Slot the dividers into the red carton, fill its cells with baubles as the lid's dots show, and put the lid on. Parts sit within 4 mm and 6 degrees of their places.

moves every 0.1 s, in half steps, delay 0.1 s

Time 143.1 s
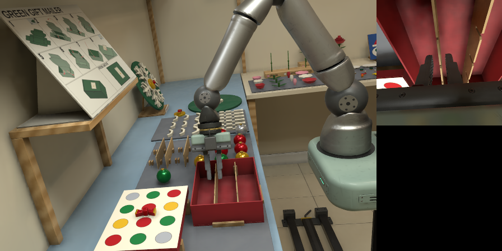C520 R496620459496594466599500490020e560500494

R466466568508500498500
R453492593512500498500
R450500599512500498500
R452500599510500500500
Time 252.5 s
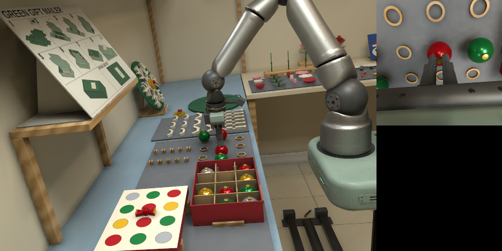C520 R507625518500600500490500401009e572504525

R502490500
R502472498
R500446492
R498428482
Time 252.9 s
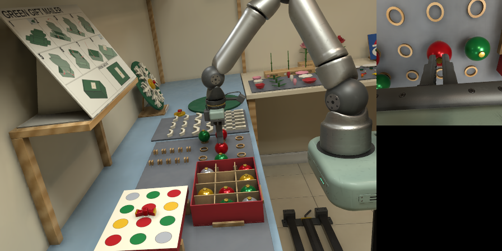C520 R507619517500600500490500401009e576502522

R497430456e532472453
R496444427e519476451
R496470409e504484456
R497492401e489492465
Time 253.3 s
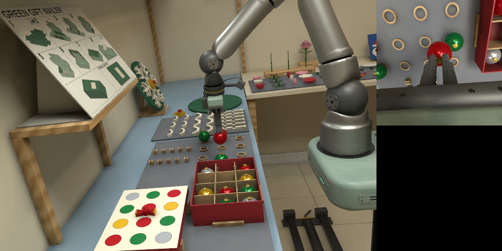C520 R506607503500600500490500401009e580496511

R496500399e480498473
R496502399e477500476
R496502399e473502479
R496502399e469504479
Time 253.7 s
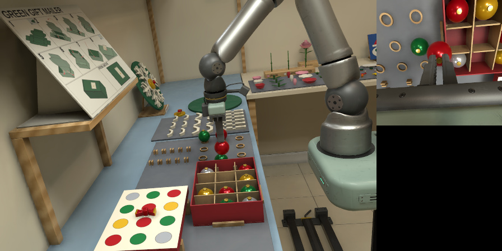C520 R506607481500600500490500401009e575496506

R496502405e466506482
R496502415e466508484
R498502437e475506487
R499500462e484504491
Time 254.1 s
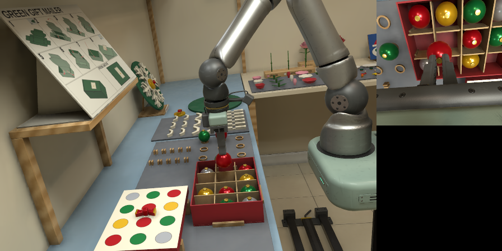C520 R505608462500600500490500401009e568498502

R500500482e493502497
hold
R500500500
hold
R500502500
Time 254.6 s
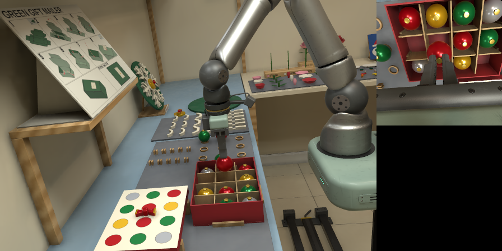C520 R505608460500600500490500401009e567498501

R500510500
R500520500
R500536502
R500550502
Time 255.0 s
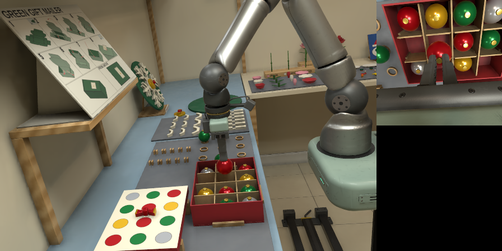C520 R505612460500600500490500401009e564499502

R500554500
R500548498
R500536500
R500526500
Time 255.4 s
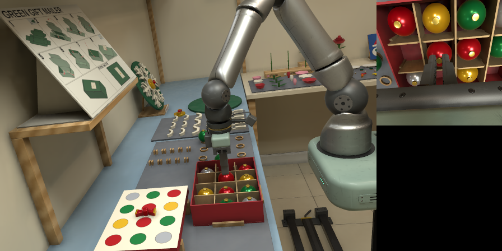C520 R505623460500600500490500401009e557503503

R500514500
R500506498500500502512
hold
hold
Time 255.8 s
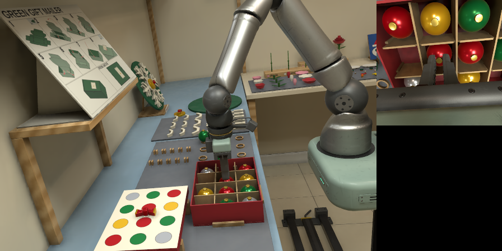C520 R505625460500600500490500401021e555504502

hold
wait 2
R500488502e505498507
R501474504
R500460520
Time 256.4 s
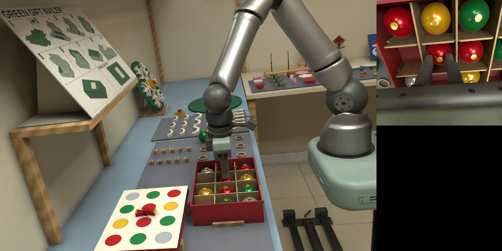C520 R505622461499600500490500401021e557503503

R500454541
R501468567
R501488587
R503498597
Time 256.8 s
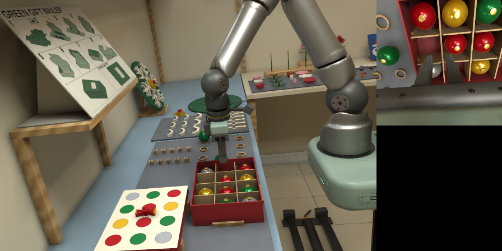C520 R505615474499600500490500401021e567499507

R503500597e529500535
R501500589
R501502579
R501510557
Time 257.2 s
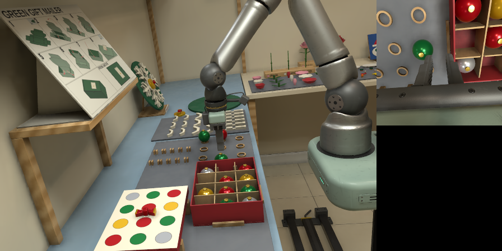C520 R505615494499600500490499401021e573499513

R501520538
R500524520
R502524508
R500514500
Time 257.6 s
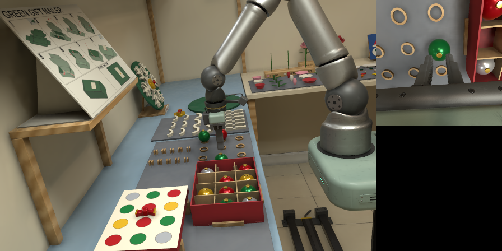C520 R506620499500600500490500401021e571501516

hold
hold
R496508501
R496518501
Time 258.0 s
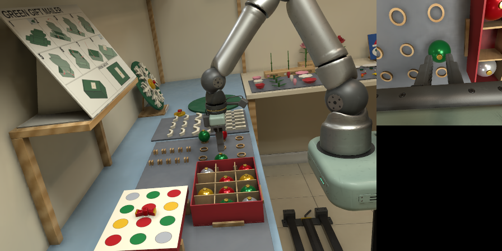C520 R505621499500600500490500401021e570501517

R496522499
R498520498
R500512500
R500506500
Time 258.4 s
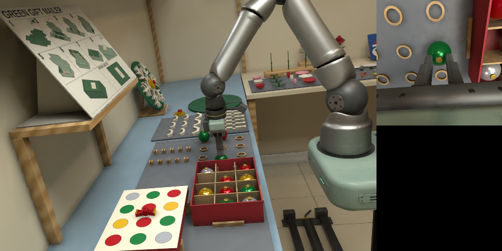C520 R505625499500600500490500401021e567503518

hold
hold
R500498500500500500487
hold
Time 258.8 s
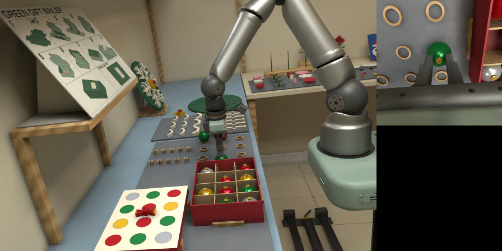C520 R505625499500600500490500401016e567503518

R500500500
hold
hold
R500502500500500500497
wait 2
R500488500
R502472500e518492498
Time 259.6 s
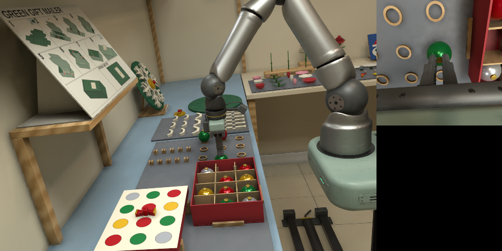C520 R505625499500600500490500401009e567503518

R500446492
R500428482
R503430453
R504448428
